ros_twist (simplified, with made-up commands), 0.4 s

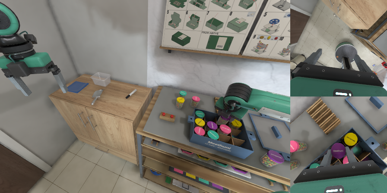R 471 -479 110, 22 -37 -90, -86 -51 0, 46. L 501 284 333, 0 0 -100, 0 -100 0, 110. Base. Camera 139 -12 568, 76 -10 -64, -14 -99 0

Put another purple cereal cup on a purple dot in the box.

right_twist: {linear: {x: 0.001, y: 0.000, z: -0.063}, angular: {x: 0.00, y: 0.00, z: 0.00}}
right_gripper: {position: 0.043}
left_twist: {linear: {x: 0.000, y: 0.000, z: 0.000}, angular: {x: 0.00, y: 0.00, z: 0.00}}
left_gripper: {position: 0.110}
cmd_vel: {linear: {x: 0.000, y: 0.000}, angular: {z: 0.000}}
